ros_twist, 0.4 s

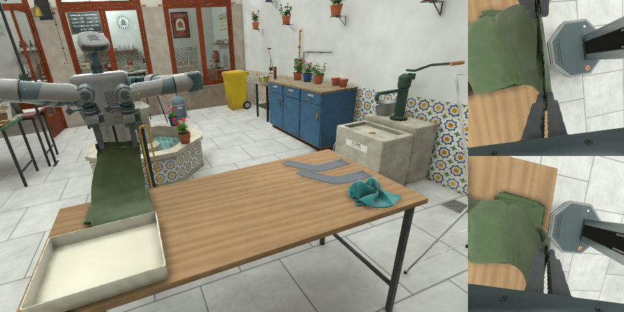R 458 -32 311, -15 0 -99, -99 1 15, 6. L 468 120 294, -15 -1 -99, -99 1 15, 6. Base. Camera 1851 146 728, -87 31 -39, 36 93 -7

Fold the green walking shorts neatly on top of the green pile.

right_twist: {linear: {x: -0.056, y: 0.003, z: -0.034}, angular: {x: -0.01, y: 0.11, z: 0.00}}
right_gripper: {position: 0.007}
left_twist: {linear: {x: -0.056, y: 0.001, z: -0.034}, angular: {x: 0.00, y: 0.10, z: 0.00}}
left_gripper: {position: 0.006}
cmd_vel: {linear: {x: 0.000, y: 0.000}, angular: {z: 0.000}}
